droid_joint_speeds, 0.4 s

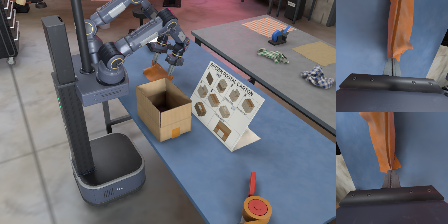R joints -5 66 8 77 -23 68 -63, 464 -88 66, -40 -2 -92, 91 4 -40, 2. L joints -22 66 -23 81 7 63 -82, 456 106 65, -40 -1 -92, -92 -3 40, 3. Torso joints 590. Base. Camera -367 -1591 1083, 38 69 -61, 88 -47 1

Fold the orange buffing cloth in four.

[0.04, 0.28, 0.01, -0.44, 0.04, 0.28, -0.13, 0.97, 0.15, 0.25, 0.04, -0.43, 0.00, 0.29, -0.02, 0.96, 0.000, 0.000, 0.000, 0.000]
